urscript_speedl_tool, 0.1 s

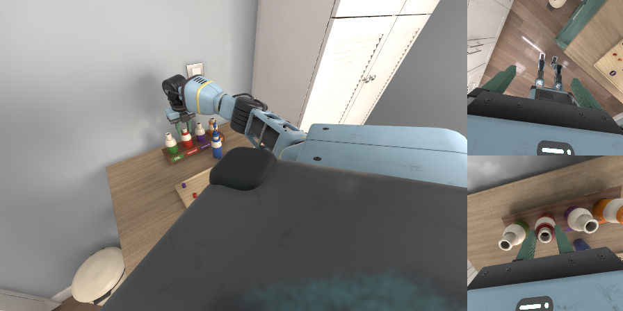R -227 416 635, -7 99 12, 81 -1 59, 37. L -319 147 -52, 0 100 0, 50 0 87, 110. Base. Head -60 42. Camera 1421, 0 67 74, 100 0 0

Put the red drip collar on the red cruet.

speedl(in_tool([0.003, -0.005, 0.000, 0.00, 0.00, 0.00]), a=5) # right
rq_move(135) # right
speedl(in_tool([0.000, 0.000, 0.000, 0.00, 0.00, 0.00]), a=5) # left
rq_move(0) # left
set_base([0.000, 0.000, 0.00])
set_head([0.00, 0.00])
